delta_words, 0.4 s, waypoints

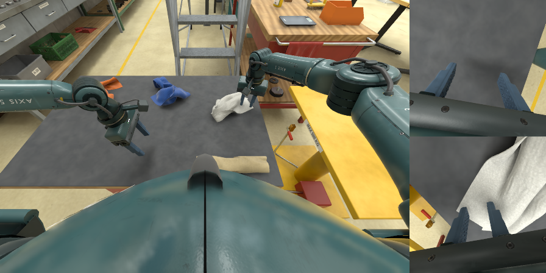R 191 478 529, 1 100 7, -96 -1 28, 31. L -208 429 282, 25 97 0, 0 0 -100, 70. Base. Head 0 54. Camera 1299, 0 81 58, 100 0 0

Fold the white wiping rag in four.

R down 7 tipaway 0 B500500500
